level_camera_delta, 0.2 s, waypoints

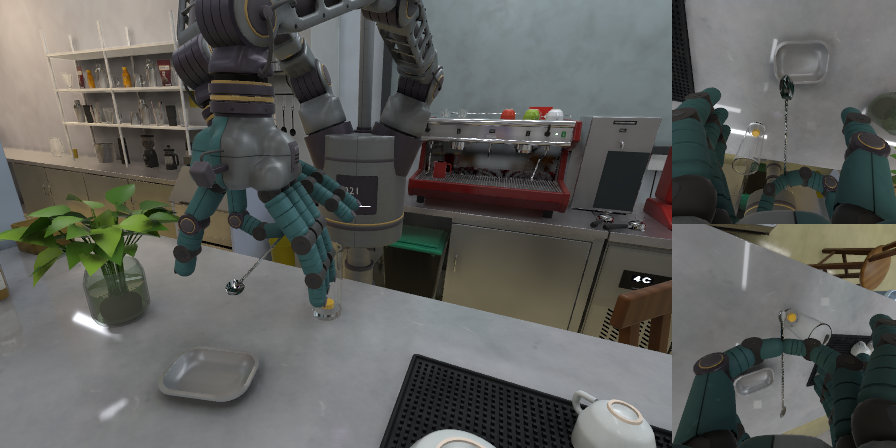R -101 243 632, 40 91 -7, 90 -41 -18, 0, tips 0 -15 208, 37 146 221, 0 8 210, -37 146 221. L -132 242 473, -3 100 1, -98 -3 18, 202, tips 0 118 233, 37 -117 234, 0 -114 235, -37 -117 235. Camera 1362, 0 33 94, 100 -1 0

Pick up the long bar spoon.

R502503505500503498500t500506496i500497502m500490493r500497502 L501498500500500501489t500492499i500509500m500508499r500509500
